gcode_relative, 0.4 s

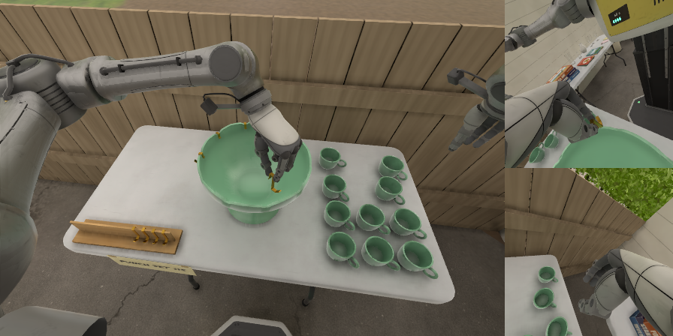R 584 -434 347, 2 1 -100, 63 -78 0, 34, tips 14 25 134, 25 76 136, 6 76 136, -11 77 131. L 452 -2 323, -9 -3 -100, 56 82 -8, 1, tips 16 -37 135, 19 -60 137, 7 -48 68, -11 -46 60. Base. Head 7 50. Camera 132 7 727, 63 8 -77, 12 -99 0

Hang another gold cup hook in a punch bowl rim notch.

T2 G91 G1 X59.1 Y-81.9 Z-21.6 A1.3 B-1.8 C17.9 S0.1
T2 M100 (thumb) 2.0 0.0 0.0
